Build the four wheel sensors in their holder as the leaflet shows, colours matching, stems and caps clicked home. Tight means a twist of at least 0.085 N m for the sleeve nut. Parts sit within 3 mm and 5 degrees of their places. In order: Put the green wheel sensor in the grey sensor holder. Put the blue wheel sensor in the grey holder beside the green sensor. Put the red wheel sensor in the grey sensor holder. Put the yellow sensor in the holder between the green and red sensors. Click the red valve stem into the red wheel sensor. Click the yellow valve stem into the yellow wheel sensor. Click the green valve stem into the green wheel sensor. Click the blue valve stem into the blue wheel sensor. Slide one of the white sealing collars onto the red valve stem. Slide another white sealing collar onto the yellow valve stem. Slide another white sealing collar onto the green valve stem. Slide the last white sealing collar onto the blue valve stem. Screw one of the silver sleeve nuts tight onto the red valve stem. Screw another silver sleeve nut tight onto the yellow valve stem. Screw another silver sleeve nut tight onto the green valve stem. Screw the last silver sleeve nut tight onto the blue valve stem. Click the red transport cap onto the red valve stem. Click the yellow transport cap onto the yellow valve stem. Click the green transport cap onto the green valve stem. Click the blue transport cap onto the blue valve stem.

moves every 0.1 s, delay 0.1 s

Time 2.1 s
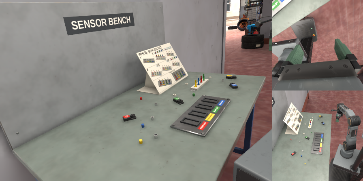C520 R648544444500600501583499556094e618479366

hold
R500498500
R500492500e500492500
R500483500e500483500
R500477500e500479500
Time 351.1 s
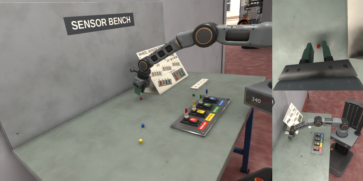C520 R492598507469591526565501576028e573521450

hold
hold
hold
hold
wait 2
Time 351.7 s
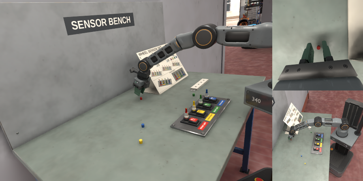C520 R492598507469591527565500576028e573522450

R500502500
R500506500
R500513499500500501500
R500517499
R500514500
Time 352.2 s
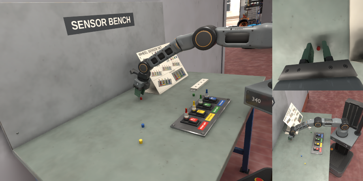C520 R491601507468591527565500576028e573524450

R500509500
R500504500
hold
hold
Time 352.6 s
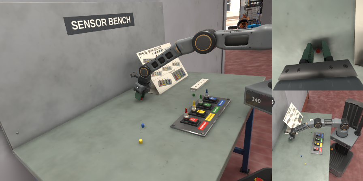C520 R491606507468591527565501576028e573527451

R500500500500500500472
hold
hold
hold
hold
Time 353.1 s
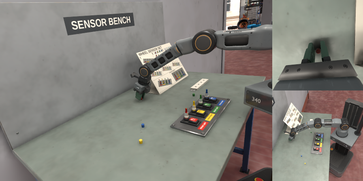C520 R491606507468591527565501576015e573528451

hold
hold
hold
R500496500
R500492499
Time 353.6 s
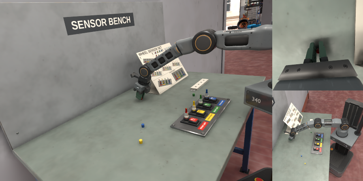C520 R491606507468591527565501576012e573528451

R503482495
R507474489
R514472478
R521476467
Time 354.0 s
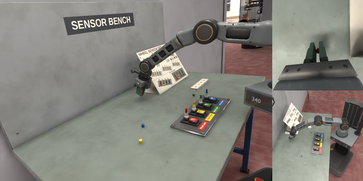C520 R494597503467591527565501576012e574517449

R526479460
R528482457
R527483457
R527483457
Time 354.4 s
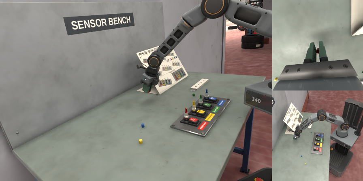C520 R504588485467590527565501576012e579493441

R528484457
R528486456
R528490456
R528494455
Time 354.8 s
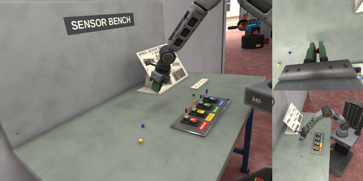C520 R516581465467591527565501576012e586478430

R528497455
R529499454
R529499454
R528500455
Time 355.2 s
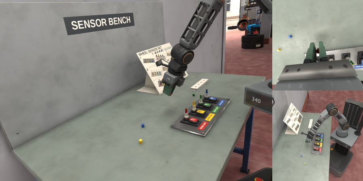C520 R526580447467591527565501576012e594468420

R526503459500500499500
R522506465
R515511476
R508515487
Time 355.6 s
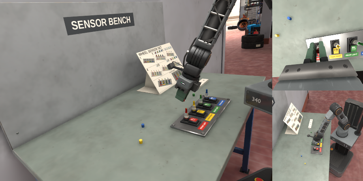C520 R538581427468591527565501576012e599464411

R502512495
R500507499
hold
hold
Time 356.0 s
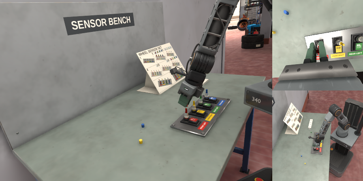C520 R539586425468591526565501576012e596466410

hold
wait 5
R500501500
R500502500499500500500
R500503500
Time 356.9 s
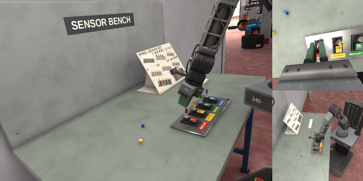C520 R539586425468591526565501576012e596466410

R500504500
R500505500
R500505500
R500505500
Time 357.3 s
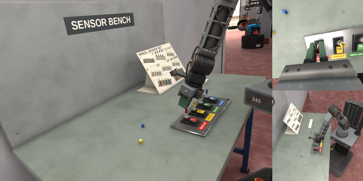C520 R539588425468591525565501576012e594467410

R500505500
R500505500
R500505500
R500505500
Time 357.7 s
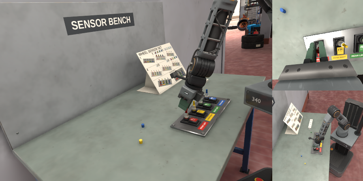C520 R539590425468591525565501576012e592468410

R500505500
R500500500
hold
hold
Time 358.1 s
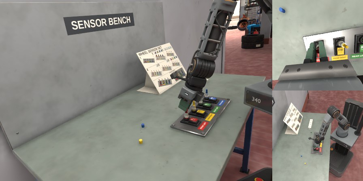C520 R539591425468591525565501576012e592469410

hold
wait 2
R500500500500500500510
hold
hold
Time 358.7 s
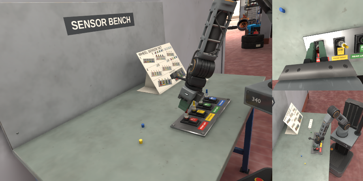C520 R539591425468591525565501576013e592469410

hold
hold
hold
R500497500500500500506
R500493499
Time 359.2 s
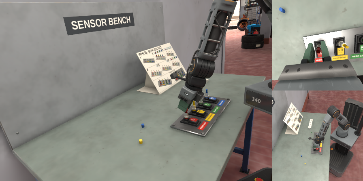C520 R539591425468591525565501576026e592469410

R497484498
R493477495499500499500
R484481490497500496500
R476489486496500495500
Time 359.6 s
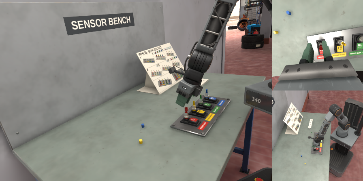C520 R537583424469592525565501576028e596466410

R468496481495499494500
R462501476494499492500
R459506473493500491500
R459510473493500492500
